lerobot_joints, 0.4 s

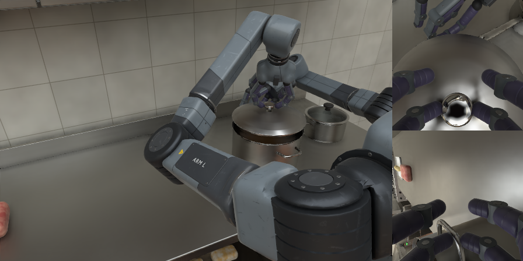R joints 65 23 -40 29 -79 94 -97, 791 -141 163, -5 83 -55, 4 -55 -83, 25, tips 22 -22 176, 22 22 176, -22 12 173, -22 -15 174. L joints 72 15 -54 90 -124 98 -62, 637 -119 282, 37 -22 -90, -53 -85 -1, 55, tips 22 37 176, 22 -37 176, -22 -27 175, -22 27 175. Torso joints 710. Camera -105 462 699, 80 -33 -50, -40 -92 -2
{"right_j1.pos": 65.0, "right_j2.pos": 22.9, "right_j3.pos": -40.1, "right_j4.pos": 28.7, "right_j5.pos": -78.7, "right_j6.pos": 93.9, "right_j7.pos": -96.8, "right_grip.pos": 17, "right_thumb_x.pos": 22.0, "right_thumb_y.pos": -22.5, "right_thumb_z.pos": 175.9, "right_index_x.pos": 22.1, "right_index_y.pos": 22.1, "right_index_z.pos": 176.0, "right_middle_x.pos": -22.1, "right_middle_y.pos": 12.1, "right_middle_z.pos": 173.4, "right_ring_x.pos": -22.1, "right_ring_y.pos": -14.9, "right_ring_z.pos": 173.7, "left_j1.pos": 72.1, "left_j2.pos": 14.7, "left_j3.pos": -53.6, "left_j4.pos": 90.2, "left_j5.pos": -124.0, "left_j6.pos": 98.1, "left_j7.pos": -62.1, "left_grip.pos": 36, "left_thumb_x.pos": 22.1, "left_thumb_y.pos": 37.0, "left_thumb_z.pos": 176.2, "left_index_x.pos": 22.1, "left_index_y.pos": -36.8, "left_index_z.pos": 175.8, "left_middle_x.pos": -22.1, "left_middle_y.pos": -27.3, "left_middle_z.pos": 175.4, "left_ring_x.pos": -22.1, "left_ring_y.pos": 27.0, "left_ring_z.pos": 175.4, "t1.pos": 710.0}

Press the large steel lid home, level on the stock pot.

{"right_j1.pos": 65.0, "right_j2.pos": 23.0, "right_j3.pos": -40.2, "right_j4.pos": 28.9, "right_j5.pos": -78.8, "right_j6.pos": 93.9, "right_j7.pos": -96.6, "right_grip.pos": 17, "right_thumb_x.pos": 22.0, "right_thumb_y.pos": -22.2, "right_thumb_z.pos": 175.6, "right_index_x.pos": 22.1, "right_index_y.pos": 22.5, "right_index_z.pos": 176.1, "right_middle_x.pos": -22.1, "right_middle_y.pos": -2.0, "right_middle_z.pos": 166.7, "right_ring_x.pos": -22.1, "right_ring_y.pos": 0.0, "right_ring_z.pos": 167.3, "left_j1.pos": 70.7, "left_j2.pos": 15.3, "left_j3.pos": -54.6, "left_j4.pos": 90.7, "left_j5.pos": -124.6, "left_j6.pos": 96.5, "left_j7.pos": -62.0, "left_grip.pos": 36, "left_thumb_x.pos": 22.1, "left_thumb_y.pos": 37.1, "left_thumb_z.pos": 176.2, "left_index_x.pos": 22.1, "left_index_y.pos": -36.5, "left_index_z.pos": 175.8, "left_middle_x.pos": -22.1, "left_middle_y.pos": -12.1, "left_middle_z.pos": 170.7, "left_ring_x.pos": -22.1, "left_ring_y.pos": 11.5, "left_ring_z.pos": 170.5, "t1.pos": 710.1}
